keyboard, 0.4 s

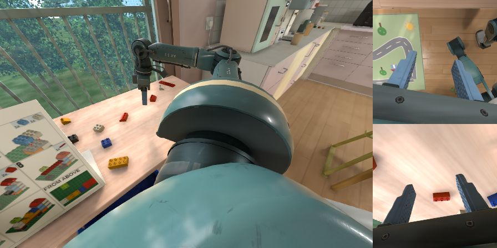R -198 330 505, -19 98 -5, 23 0 -97, 62. L -404 217 -140, -1 100 0, 87 1 50, 54. Base. Head -71 45. Camera 438, 0 71 71, 100 0 0

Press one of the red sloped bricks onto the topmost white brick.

R> a83 f32 s16 i1 e6 l7
